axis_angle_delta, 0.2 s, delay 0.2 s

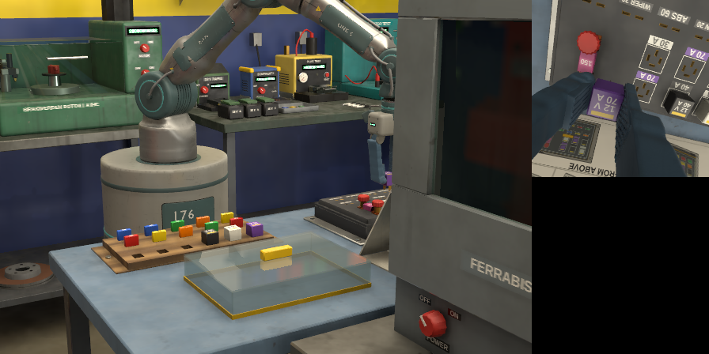R 595 303 117, -1 -1 -100, 1 100 -1, 27. Base. Camera 1811 -702 499, -85 48 -24, 49 87 0

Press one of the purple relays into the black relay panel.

position: 0.9 5.1 -3.3; rotation: 0.93 -0.34 0.11 0.6; gripper: 0.0
base: 0.0 0.0 0.0
